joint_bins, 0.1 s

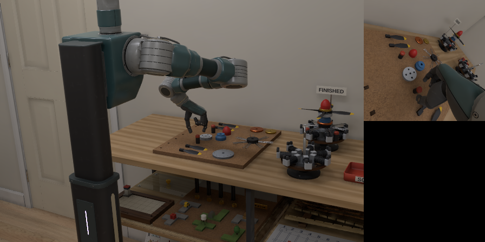R joints 71 23 -101 103 45 -105 138, 490 -57 75, -1 -1 -100, 57 -82 0, 25, tips 15 19 125, 15 75 125, 6 43 74, -10 40 66, -22 39 60. Torso joints 778. Base. Camera -1105 -952 695, 82 49 -30, 50 -86 -5

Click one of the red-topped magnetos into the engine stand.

128 128 127 127 128 129 128 66 128 128 128 128 128 128 128 128 128 128 128 128 128 128 128 128 128 128 128
